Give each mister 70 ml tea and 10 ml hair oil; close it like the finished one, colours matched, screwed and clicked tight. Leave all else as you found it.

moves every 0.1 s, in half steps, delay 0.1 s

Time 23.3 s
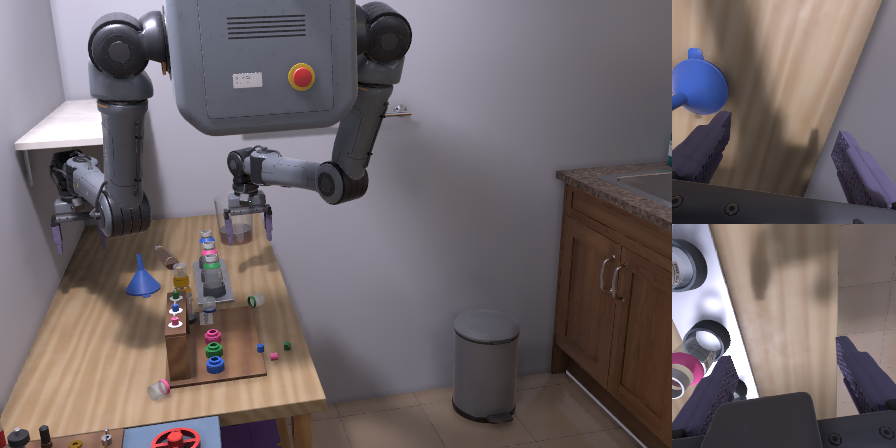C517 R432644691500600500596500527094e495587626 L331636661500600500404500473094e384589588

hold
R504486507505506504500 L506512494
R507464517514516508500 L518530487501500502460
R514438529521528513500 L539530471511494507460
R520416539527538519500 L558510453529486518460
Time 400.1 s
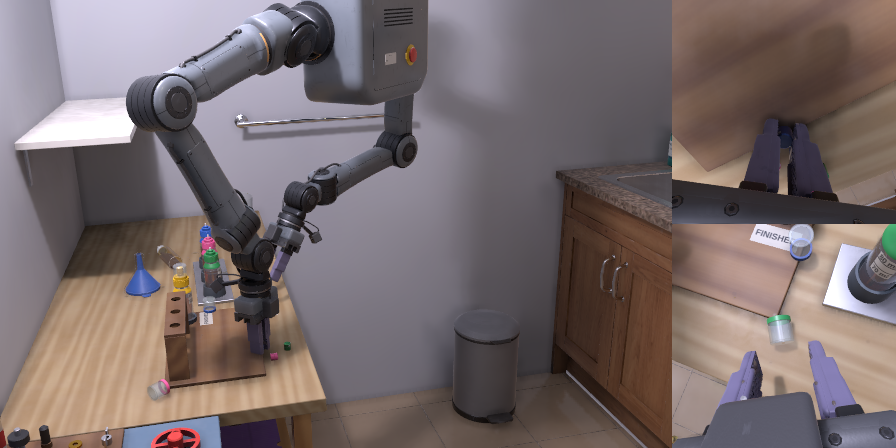C517 R446653649458583463434500575046e534592731 L449667580500600500547500588014e419531553

hold
hold
hold
hold
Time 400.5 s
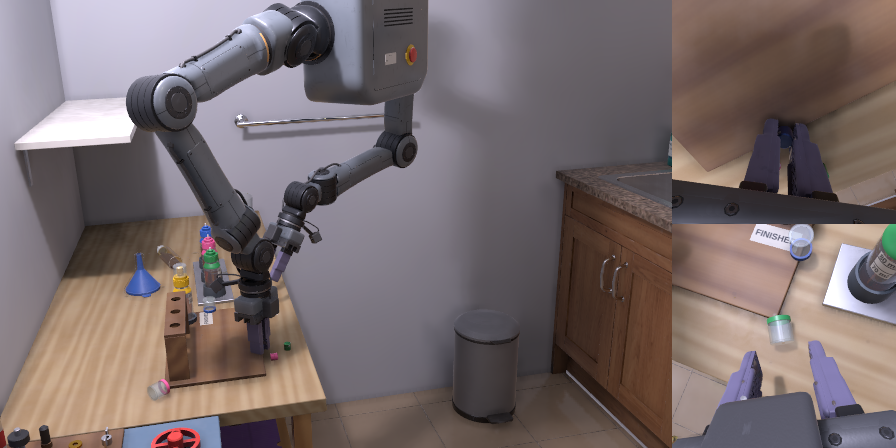C517 R446653649458583463434500575046e534592731 L449667580500600500547500588014e419531553

hold
hold
hold
hold
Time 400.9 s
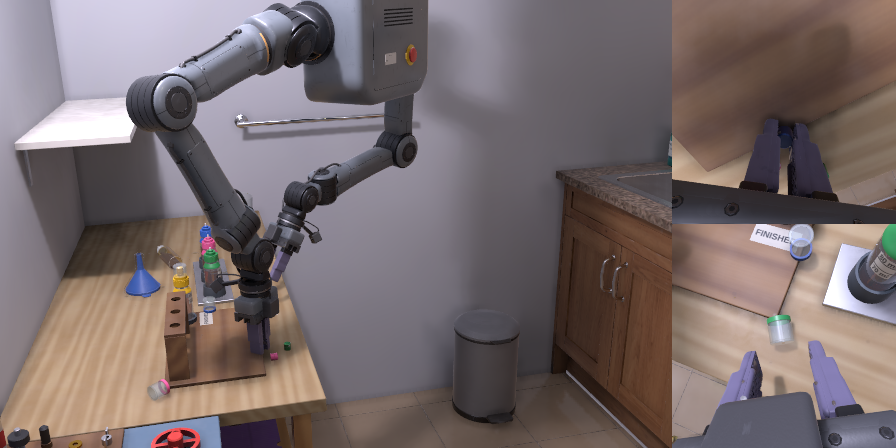C517 R446653649458583463434500575046e534592731 L449667580500600500547500588014e419531553

hold
hold
hold
hold
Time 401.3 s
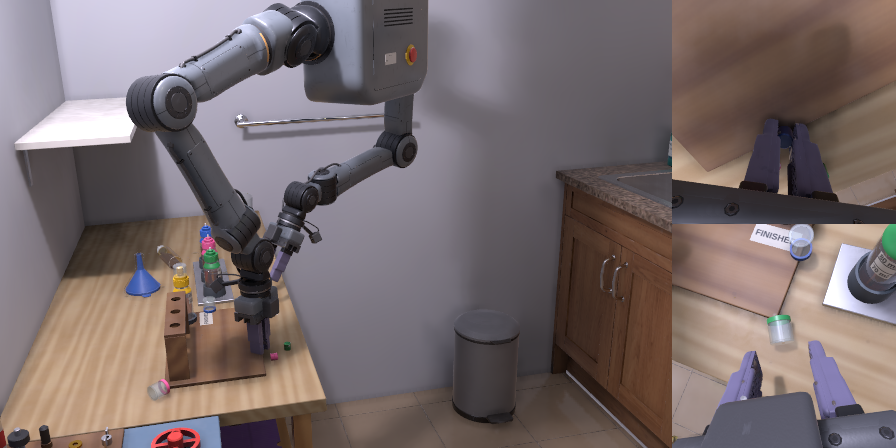C517 R446653649458583463434500575046e534592731 L449667580500600500547500588014e419531553

L500474500
L497450502
L482438517
L469436538500498500500
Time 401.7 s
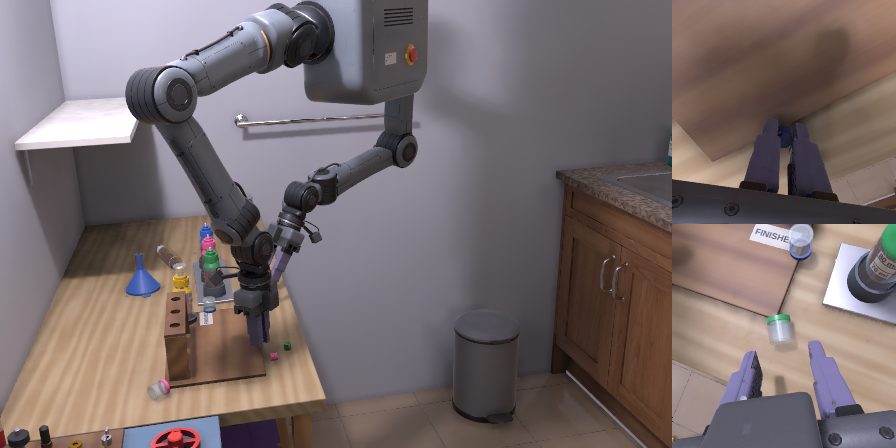C517 R446653649458583463434500575046e534592731 L449661581500600500547500588014e420526551

L454442561500496500500
L443454574500496500500
L440460580
L442462584500496500500
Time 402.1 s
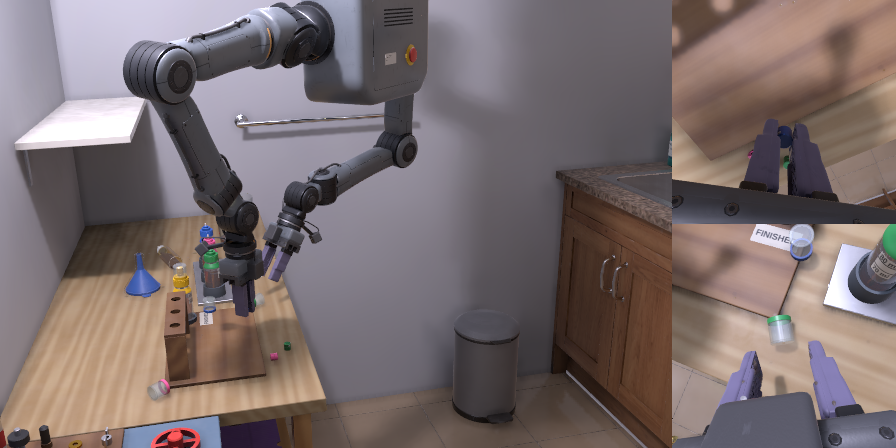C517 R446653649458583463434500575046e534592731 L439648593500600500545500589014e420517548

L446466588
L447470590499496498500
L452472594499496498500
L454474593498496501500
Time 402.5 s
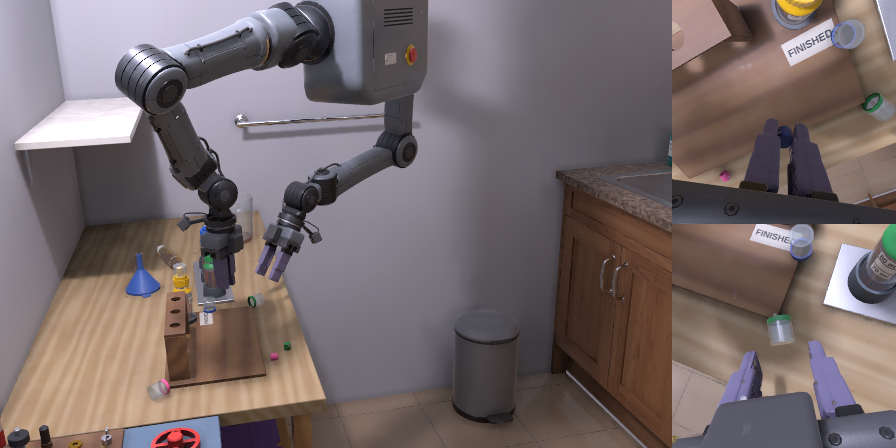C517 R446653649458583463434500575046e534592731 L425640615500600501542499591014e412524557

L456476596498496501500e443538574
L458476597499496498500
L458476597500496500500
L463478597500496500500
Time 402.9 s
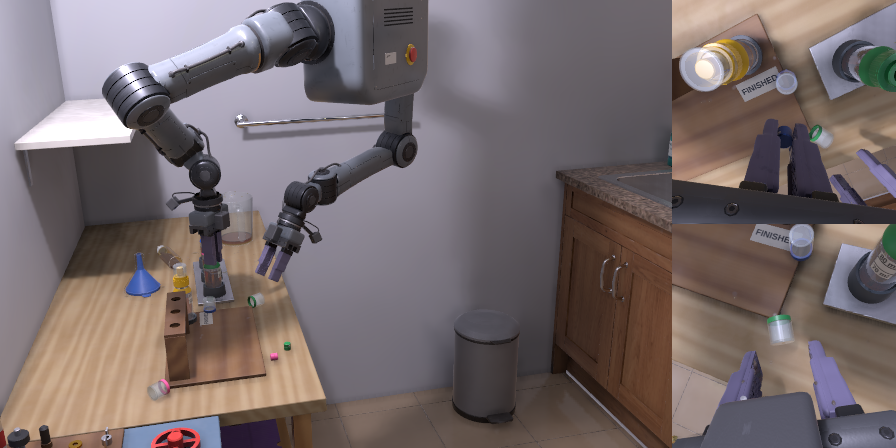C517 R446653649458583463434500575046e534592731 L417635634500600500540500592014e403530569

L464478599500496500500
L463478601498496501500
L466478602498496501500e460500601
L469478603500496500500e460476608
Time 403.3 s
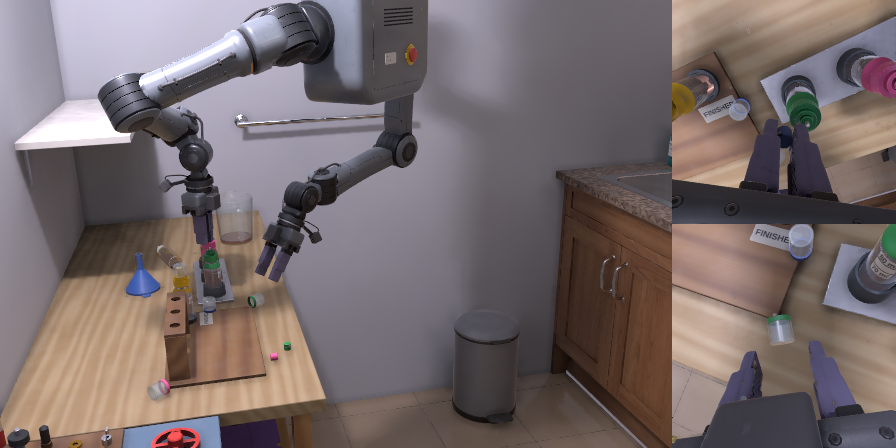C517 R446653649458583463434500575046e534592731 L409630656500600500537500593014e394535589

L470482602e467468608
L476486603500496500500e477468610
L482490607e489482607
L485494607500496500500e499488604
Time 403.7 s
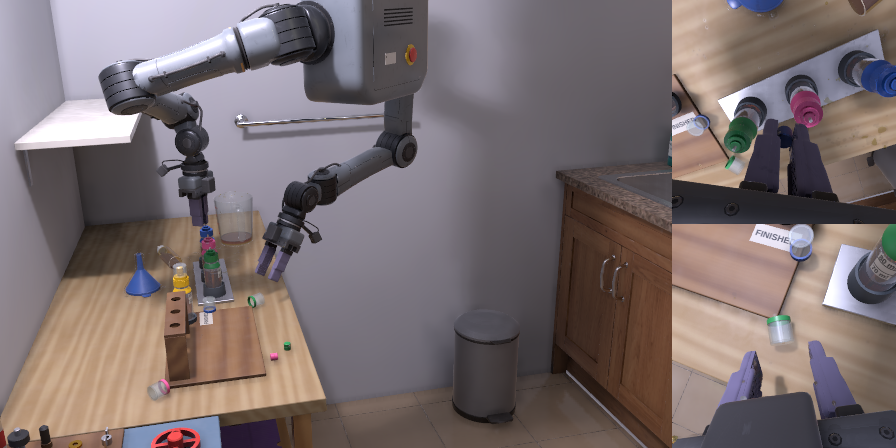C517 R446653649458583463434500575046e534592731 L402625682500600500534500594014e386529619

L489498607e506486604
L491500602501496502500e513488596
L494512570e515502567
L498524538e513510539
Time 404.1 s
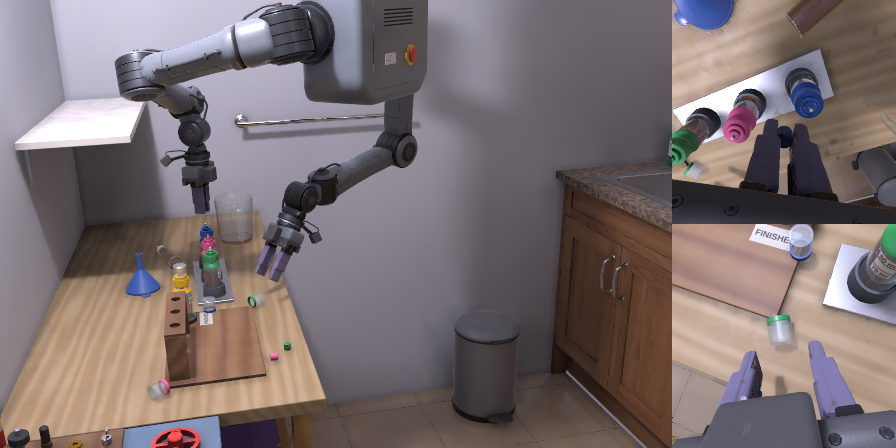C517 R446653649458583463434500575046e534592731 L400625702500600500531500595014e388527636

L500520512
L499506503
hold
hold
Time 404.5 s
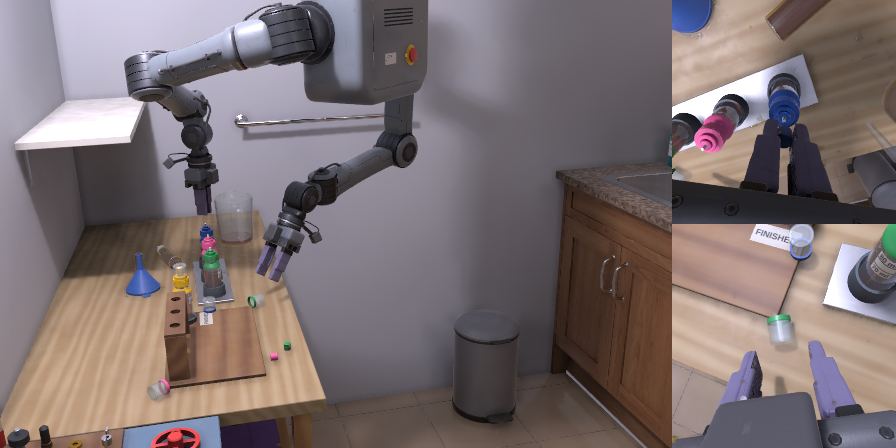C517 R446653649458583463434500575046e534592731 L399628707500600500531500595014e390528642

hold
L500500500
hold
hold
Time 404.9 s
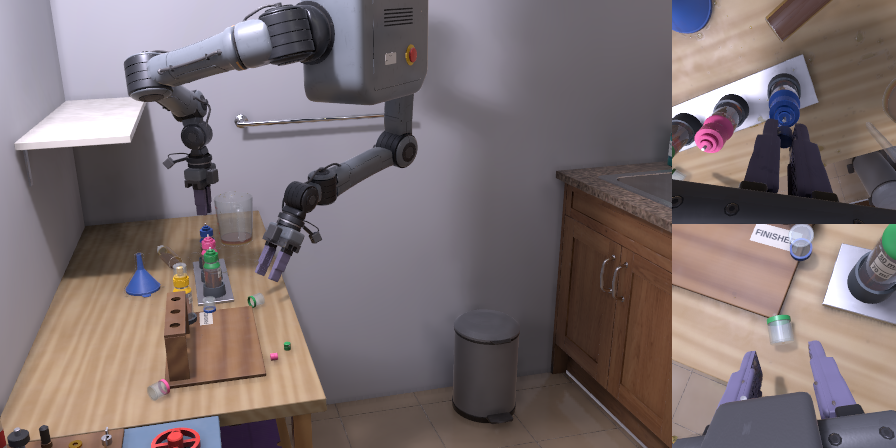C517 R446653649458583463434500575046e534592731 L399628707500600500531500595014e390528642

hold
hold
hold
hold
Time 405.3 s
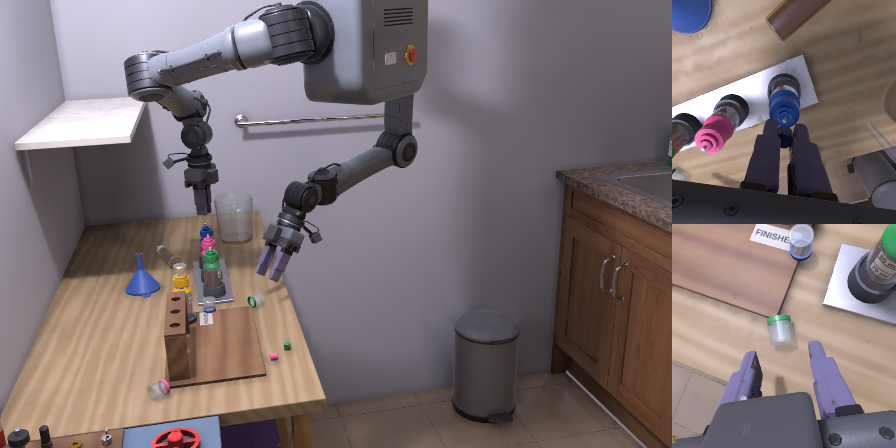C517 R446653649458583463434500575046e534592731 L399628707500600500531500595014e390528642

hold
hold
hold
hold
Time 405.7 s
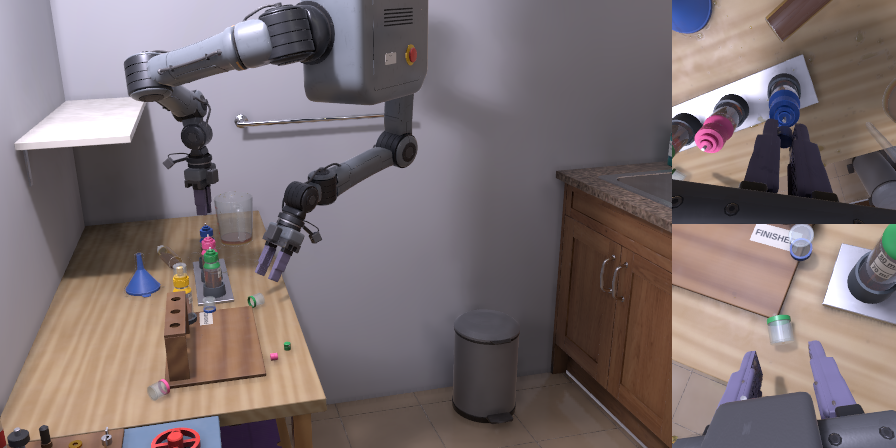C517 R446653649458583463434500575046e534592731 L399628707500600500531500595014e390528642

hold
hold
hold
hold
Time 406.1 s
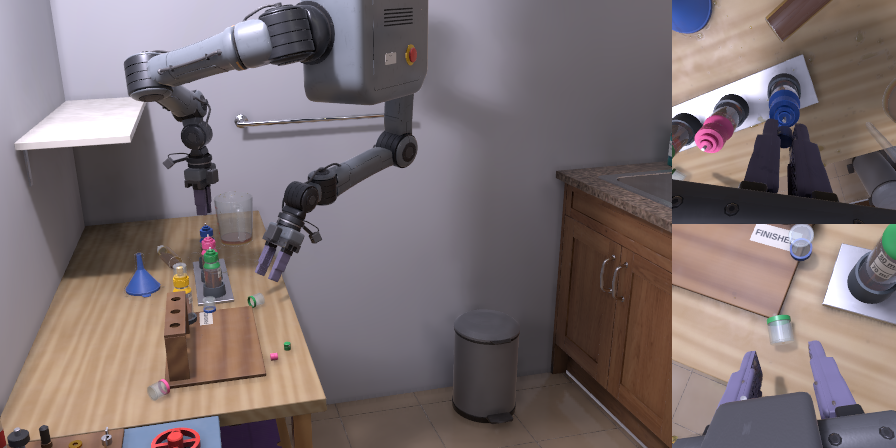C517 R446653649458583463434500575046e534592731 L399628707500600500531500595014e390528642

hold
hold
hold
hold
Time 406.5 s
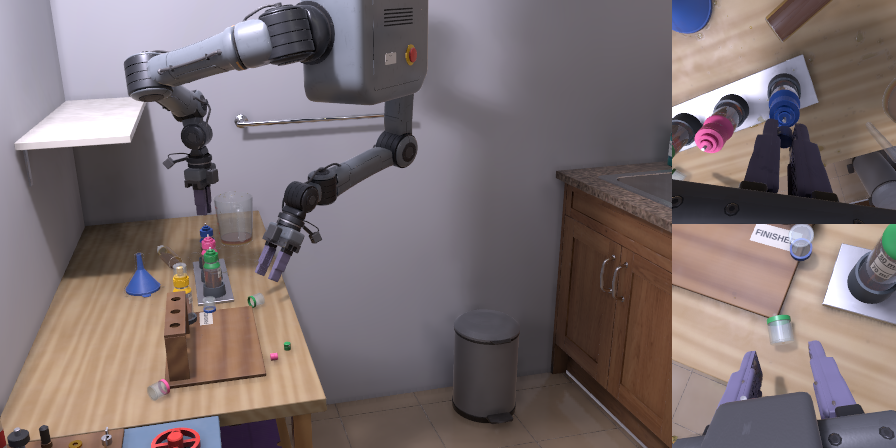C517 R446653649458583463434500575046e534592731 L399628707500600500531500595014e390528642

hold
hold
hold
hold
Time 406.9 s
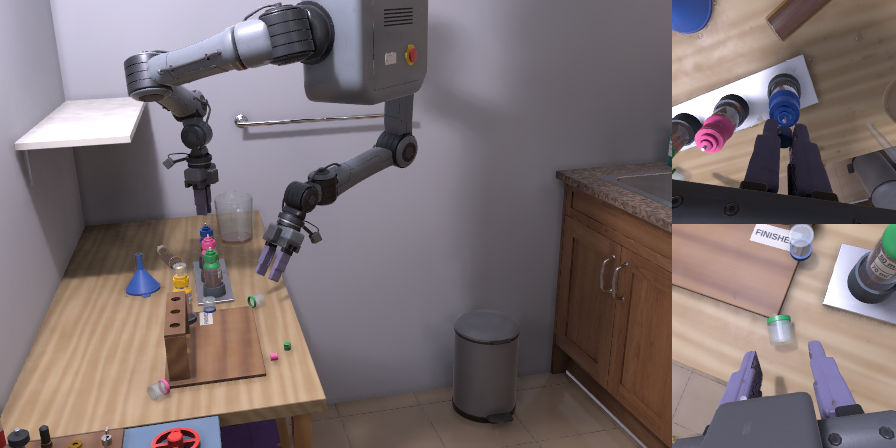C517 R446653649458583463434500575046e534592731 L399628707500600500531500595014e390528642

hold
hold
hold
hold
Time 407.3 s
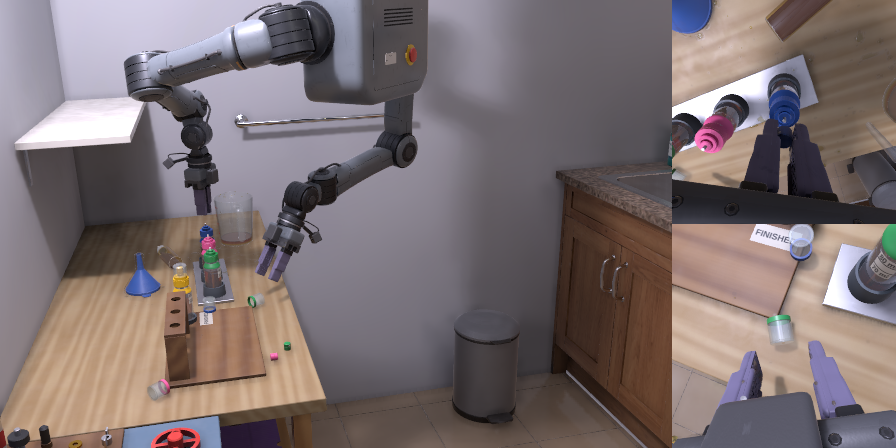C517 R446653649458583463434500575046e534592731 L399628707500600500531500595014e390528642

hold
hold
hold
hold
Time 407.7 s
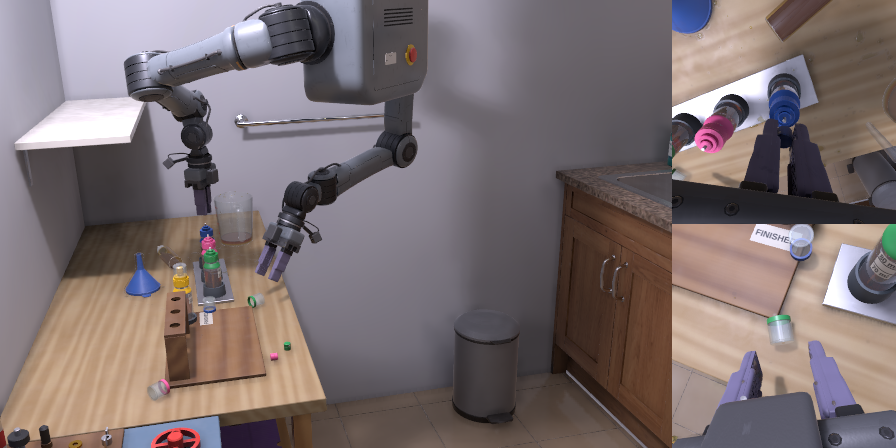C517 R446653649458583463434500575046e534592731 L399628707500600500531500595014e390528642

hold
hold
hold
hold
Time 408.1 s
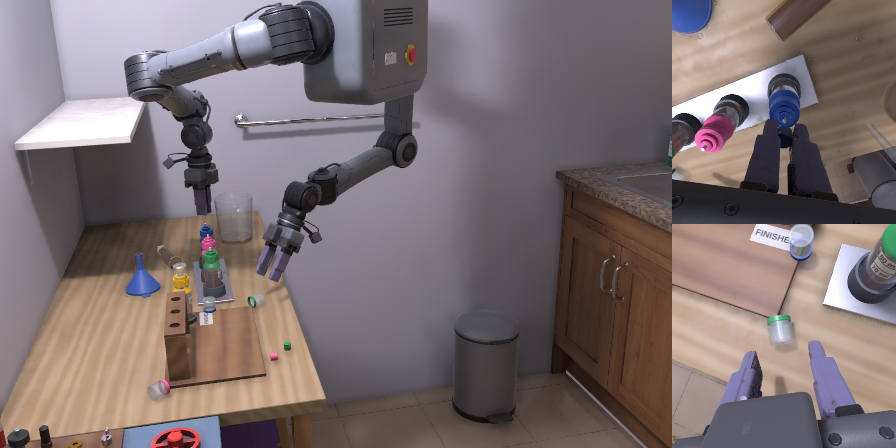C517 R446653649458583463434500575046e534592731 L399628707500600500531500595014e390528642

hold
hold
hold
hold
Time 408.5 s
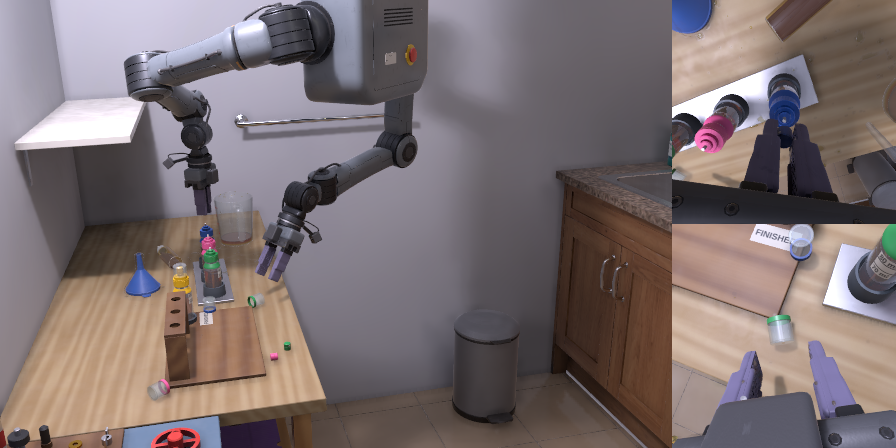C517 R446653649458583463434500575046e534592731 L399628707500600500531500595014e390528642

hold
hold
hold
hold
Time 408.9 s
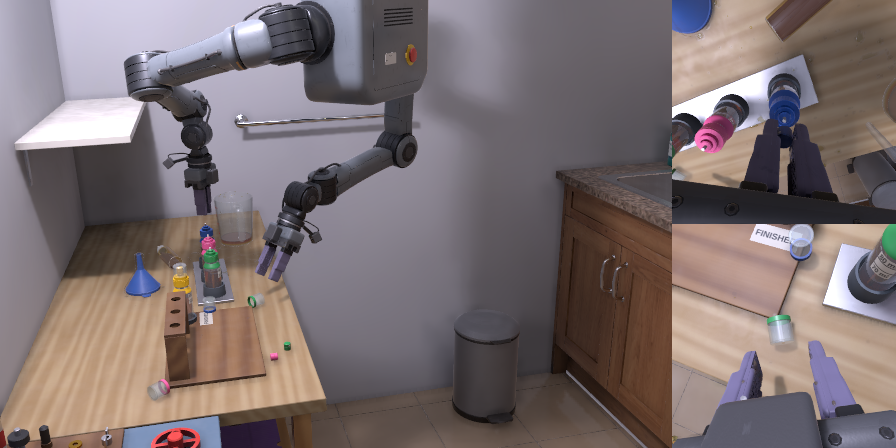C517 R446653649458583463434500575046e534592731 L399628707500600500531500595014e390528642

hold
hold
hold
hold
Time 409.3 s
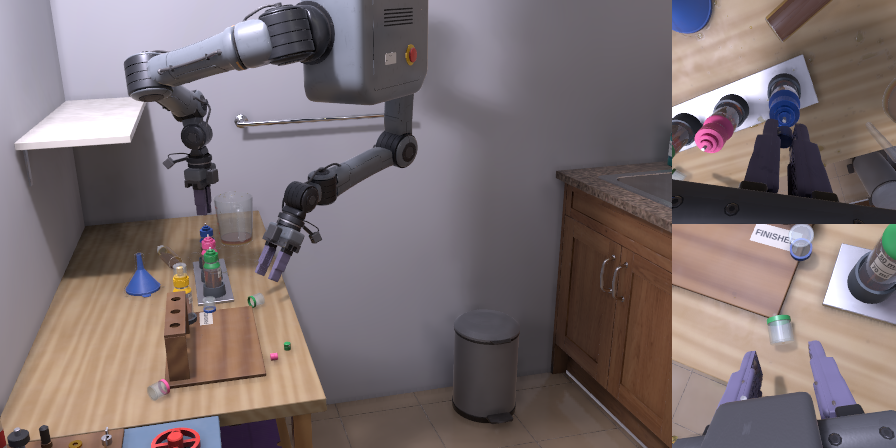C517 R446653649458583463434500575046e534592731 L399628707500600500531500595014e390528642

hold
hold
hold
hold
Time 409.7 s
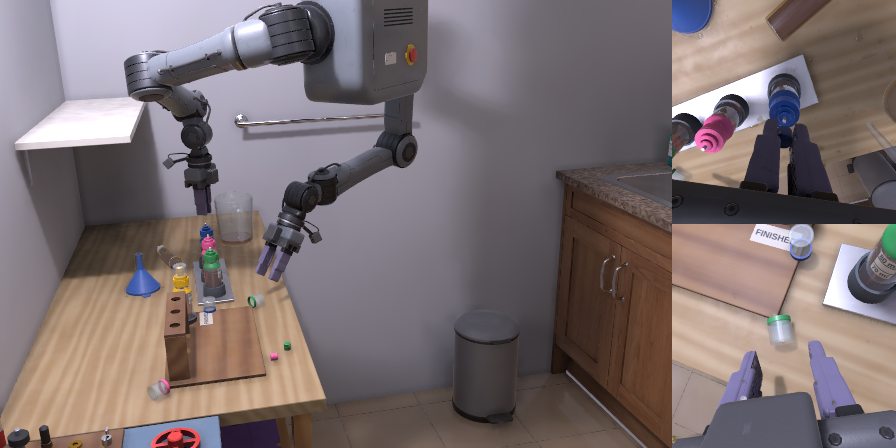C517 R446653649458583463434500575046e534592731 L399628707500600500531500595014e390528642

hold
hold
hold
hold
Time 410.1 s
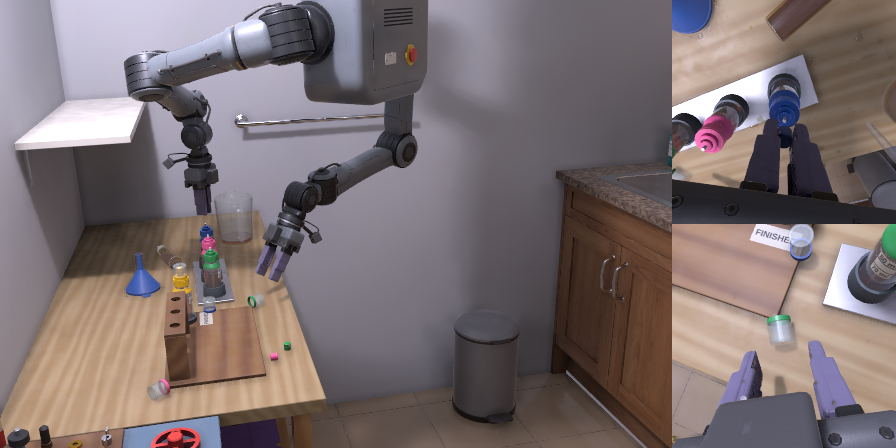C517 R446653649458583463434500575046e534592731 L399628707500600500531500595014e390528642

hold
hold
hold
hold
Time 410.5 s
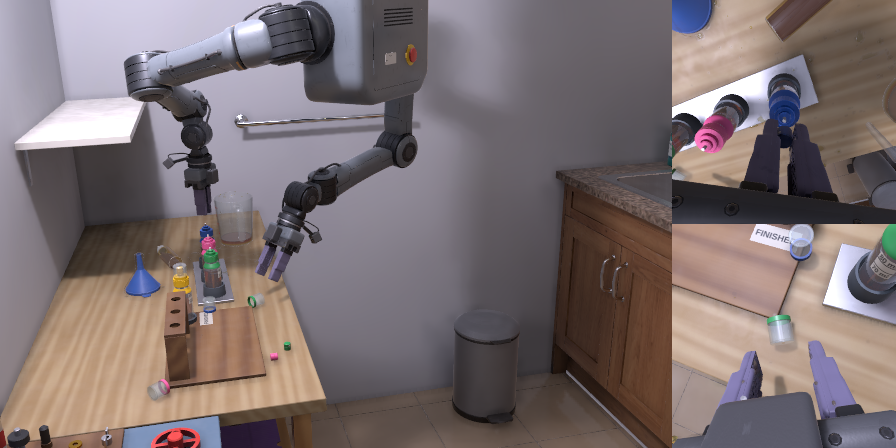C517 R446653649458583463434500575046e534592731 L399628707500600500531500595014e390528642

hold
hold
hold
hold
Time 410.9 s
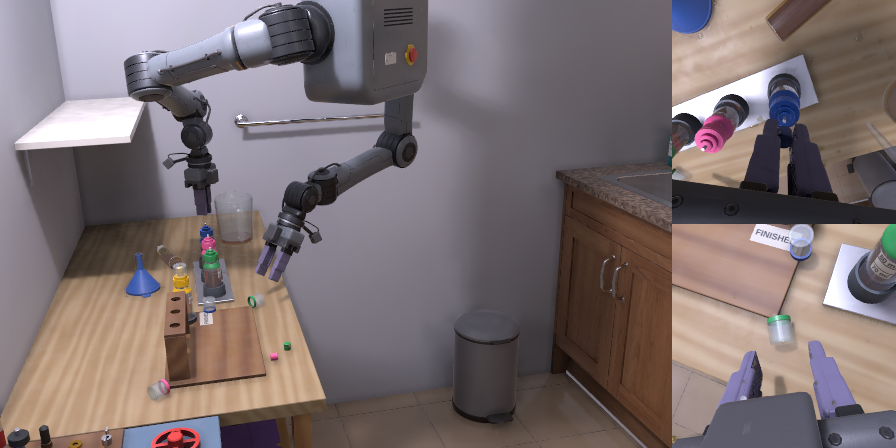C517 R446653649458583463434500575046e534592731 L399628707500600500531500595014e390528642

hold
hold
hold
hold
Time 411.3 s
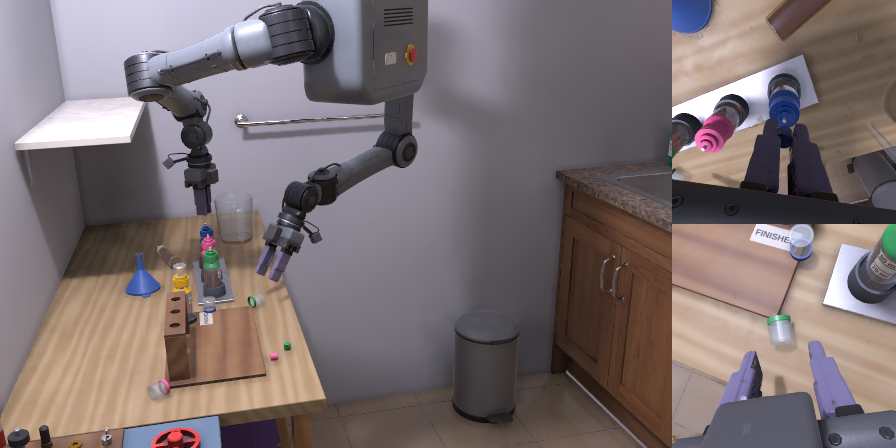C517 R446653649458583463434500575046e534592731 L399628707500600500531500595014e390528642

hold
hold
hold
hold
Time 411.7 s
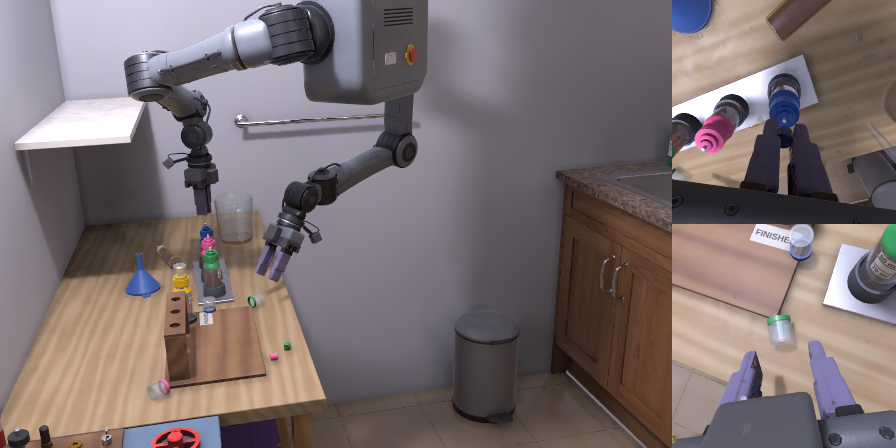C517 R446653649458583463434500575046e534592731 L399628707500600500531500595014e390528642

hold
hold
hold
hold
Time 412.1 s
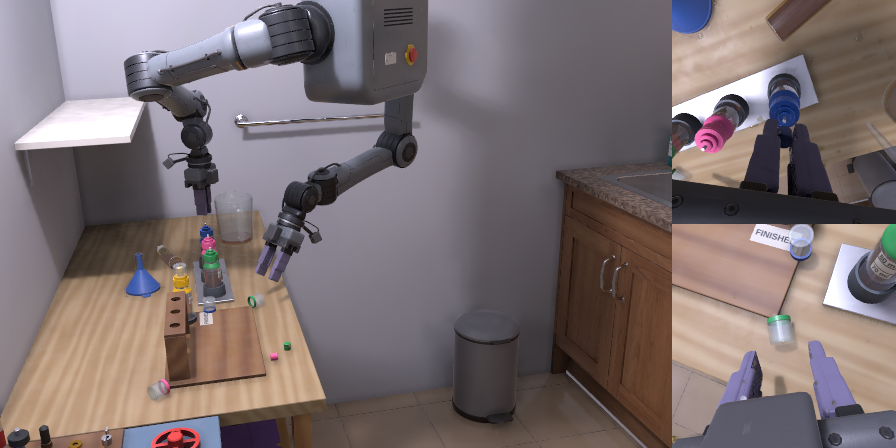C517 R446653649458583463434500575046e534592731 L399628707500600500531500595014e390528642

hold
hold
hold
hold
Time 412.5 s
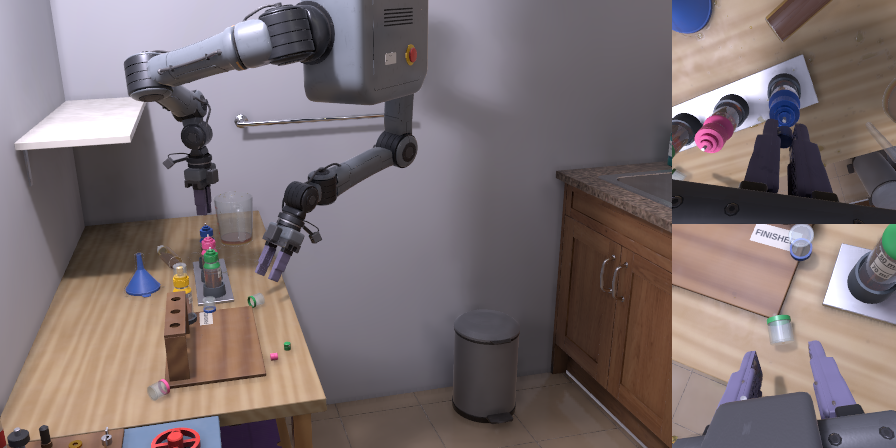C517 R446653649458583463434500575046e534592731 L399628707500600500531500595014e390528642

hold
hold
hold
hold
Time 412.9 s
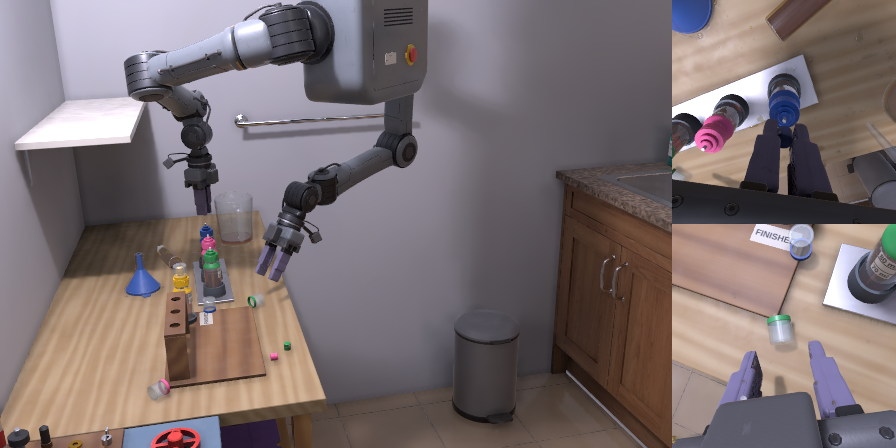C517 R446653649458583463434500575046e534592731 L399628707500600500531500595014e390528642

hold
hold
hold
hold
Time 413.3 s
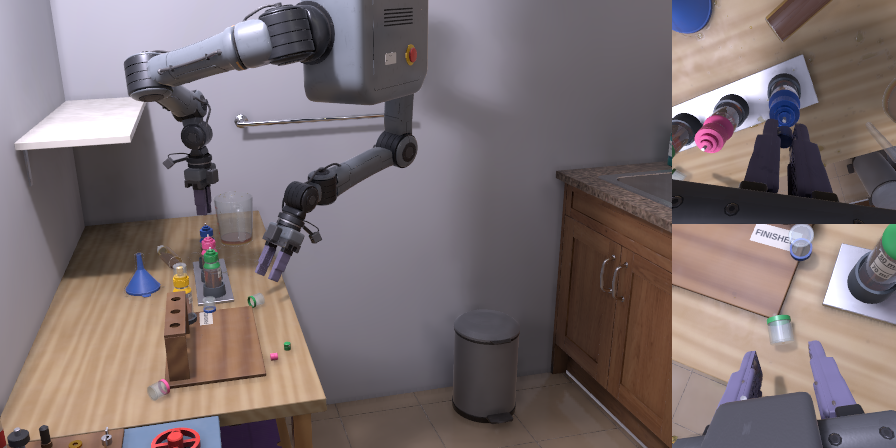C517 R446653649458583463434500575046e534592731 L399628707500600500531500595014e390528642

hold
hold
hold
hold
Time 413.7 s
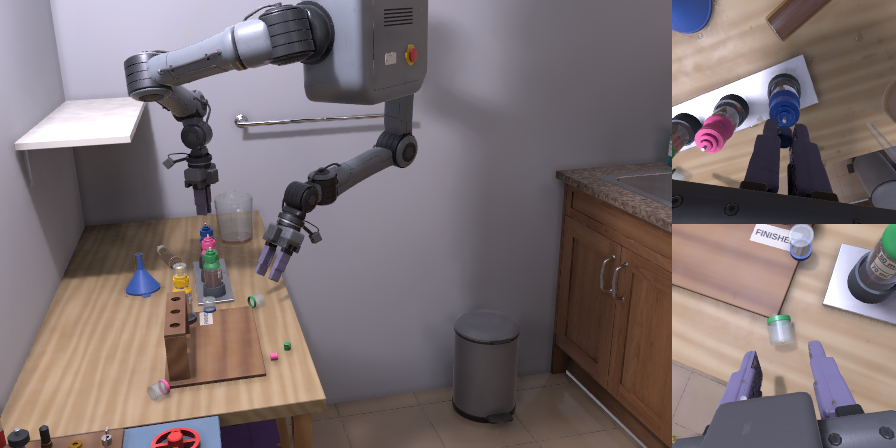C517 R446653649458583463434500575046e534592731 L399628707500600500531500595014e390528642

hold
hold
hold
hold
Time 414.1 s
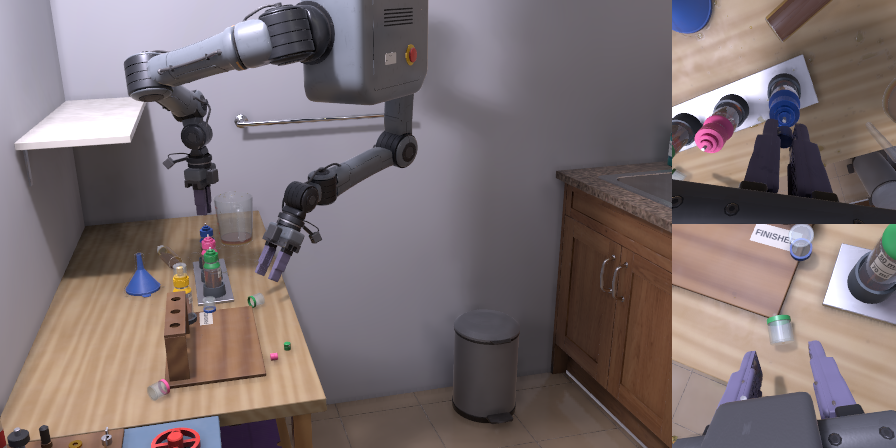C517 R446653649458583463434500575046e534592731 L399628707500600500531500595014e390528642

hold
hold
hold
hold
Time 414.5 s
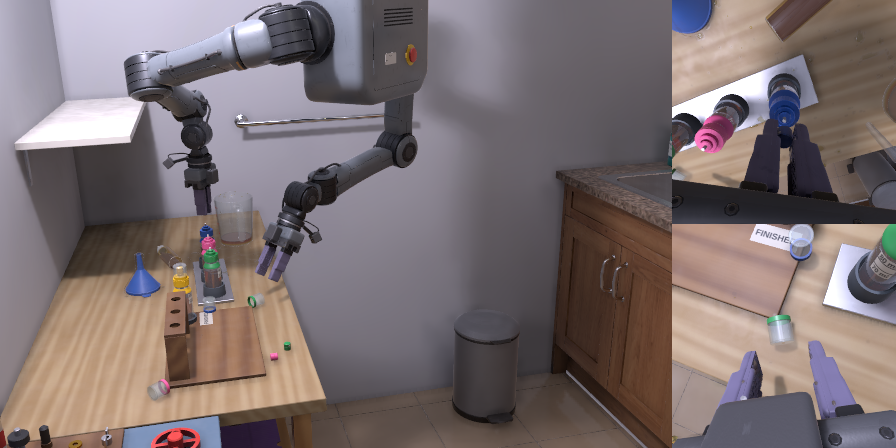C517 R446653649458583463434500575046e534592731 L399628707500600500531500595014e390528642

hold
hold
hold
hold
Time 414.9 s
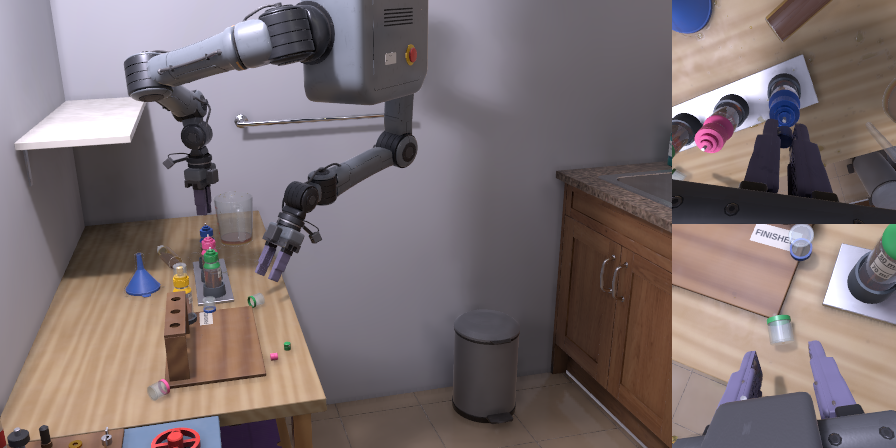C517 R446653649458583463434500575046e534592731 L399628707500600500531500595014e390528642

hold
hold
hold
hold
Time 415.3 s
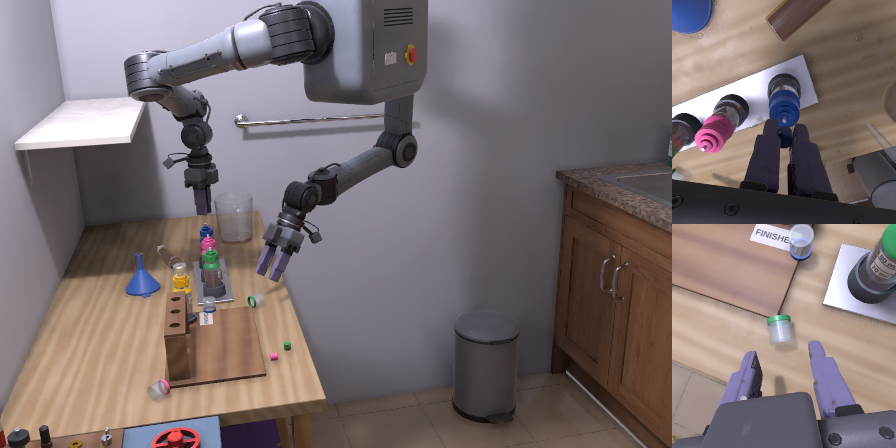C517 R446653649458583463434500575046e534592731 L399628707500600500531500595014e390528642

hold
hold
hold
hold
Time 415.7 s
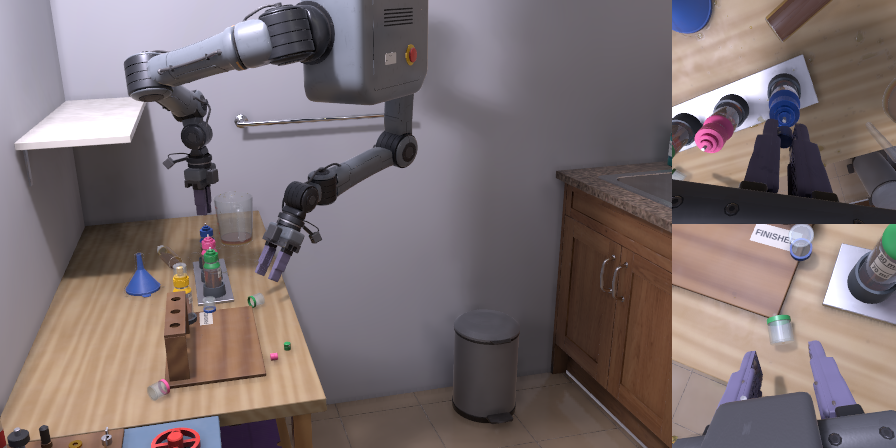C517 R446653649458583463434500575046e534592731 L399628707500600500531500595014e390528642

hold
hold
hold
hold
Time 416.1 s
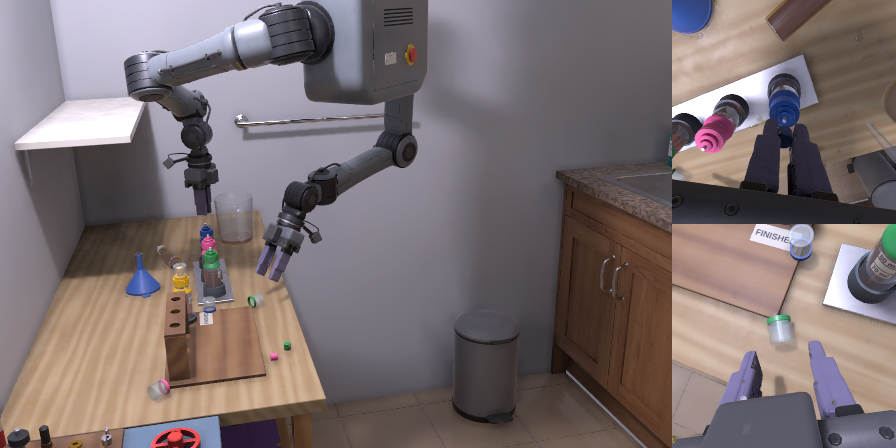C517 R446653649458583463434500575046e534592731 L399628707500600500531500595014e390528642

hold
hold
hold
hold
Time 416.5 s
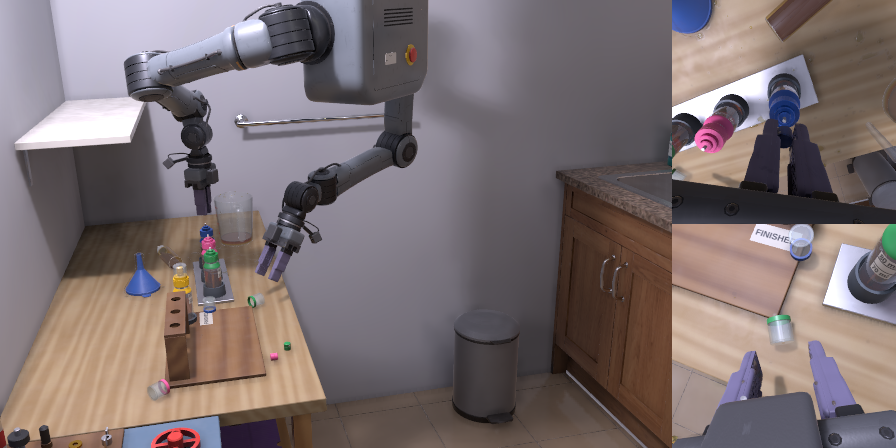C517 R446653649458583463434500575046e534592731 L399628707500600500531500595014e390528642

hold
hold
hold
L502518499
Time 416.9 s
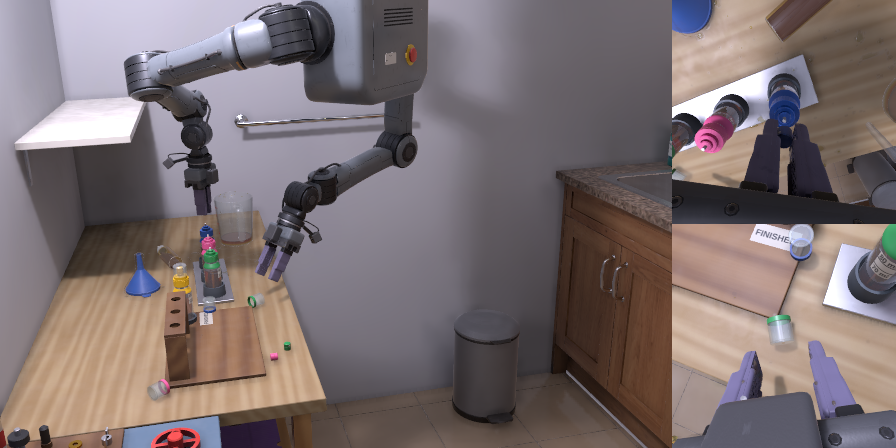C517 R446653649458583463434500575046e534592731 L399628707500600500531500595014e390528642

L503534501
L503536501
L501528502
L500524500
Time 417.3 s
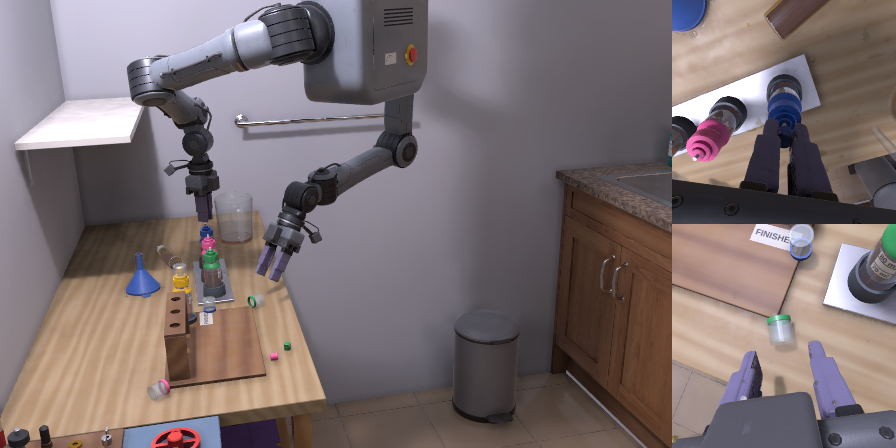C517 R446653649458583463434500575046e534592731 L400635707500600500531500595014e391532643

L499522498
L502522499
L502530496
hold
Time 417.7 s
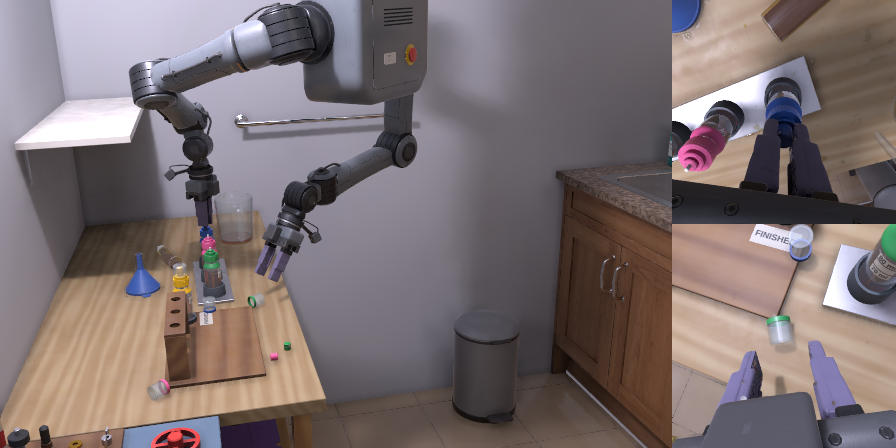C517 R446653649458583463434500575046e534592731 L399637708500600500531500595014e392533643

L506530494
hold
hold
hold
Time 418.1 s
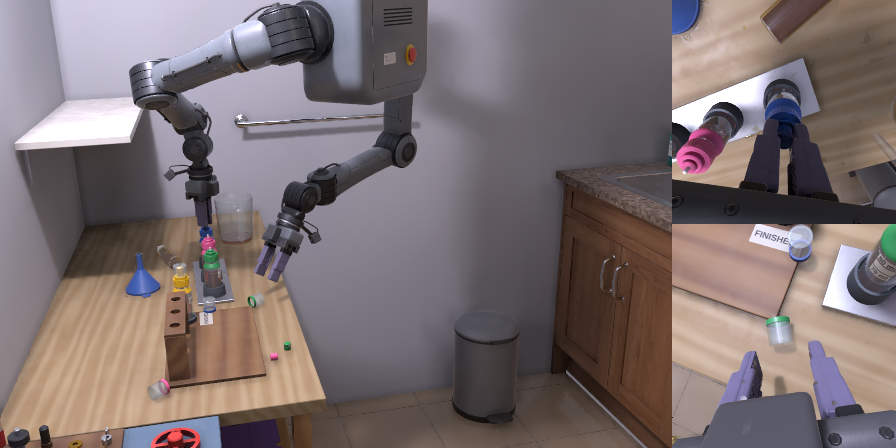C517 R446653649458583463434500575046e534592731 L399637708499600500531500595014e392533644

hold
L506516494
L506504494
L504492495
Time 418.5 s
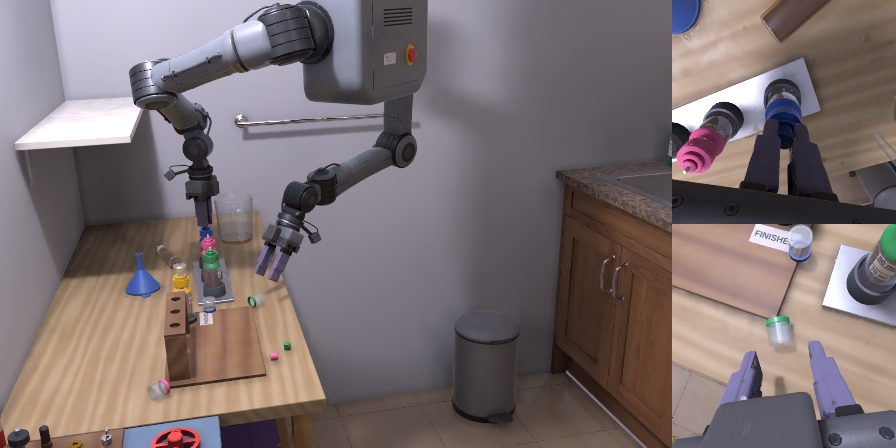C517 R446653649458583463434500575046e534592731 L399637708499600500531500595014e392533643

L502482499
L500484500
hold
hold
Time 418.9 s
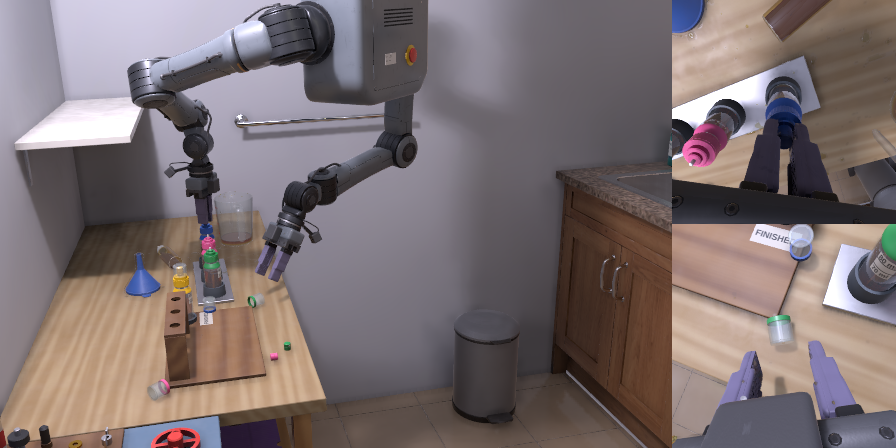C517 R446653649458583463434500575046e534592731 L399635707499600500531500595014e391532642

hold
hold
hold
hold
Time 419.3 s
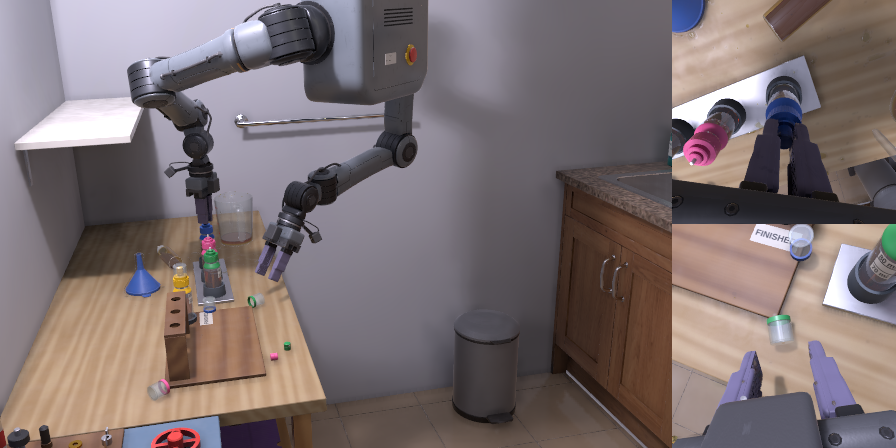C517 R446653649458583463434500575046e534592731 L399634707499600500531500595014e391532642

hold
hold
L502508499
L502514499499500498516
